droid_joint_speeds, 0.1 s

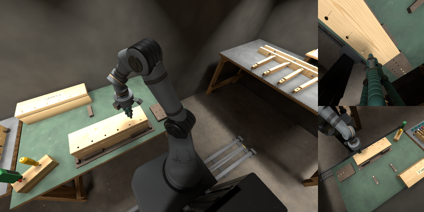R joints 27 -55 26 116 -12 45 -74, 491 78 204, 0 -1 -100, 100 1 0, 8. Torso joints 859. Base. Camera 6 132 866, 55 -30 -78, -48 -88 0

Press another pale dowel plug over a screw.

[-0.41, -0.10, 0.07, -0.15, -0.02, 0.09, 0.47, 1.00, 0.000, 0.000, 0.000, 0.00]
